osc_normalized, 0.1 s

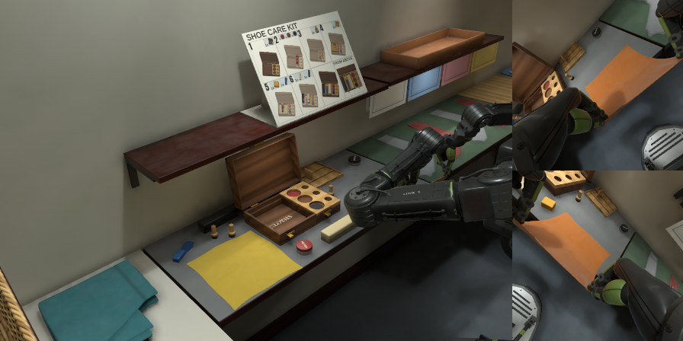R 370 -171 106, -21 -3 -98, 97 15 -21, 0, tips 17 46 125, 27 49 125, 5 41 122, -10 43 56, -22 42 51. L 374 41 109, -21 2 -98, -97 14 21, 0, tips 14 -45 125, 27 -48 125, 5 -49 127, -10 -43 56, -22 -42 51. Base. Camera -309 1176 913, 69 -54 -48, -64 -77 -6

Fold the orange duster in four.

[-0.012, 0.007, 0.000, 0.000, 0.000, 0.000, 1.00, 0.000, 0.000, 0.000, 0.000, 0.000, 0.000, 0.000, 0.000, 0.000, 0.000, 0.000, 0.000, 0.000, 0.000, 0.000, -0.008, 0.003, 0.000, 0.000, 0.000, 0.000, 1.00, 0.000, 0.000, 0.000, 0.000, 0.000, 0.000, 0.000, 0.000, 0.000, 0.000, 0.000, 0.000, 0.000, 0.000, 0.000, 0.000, 0.000, 0.000]
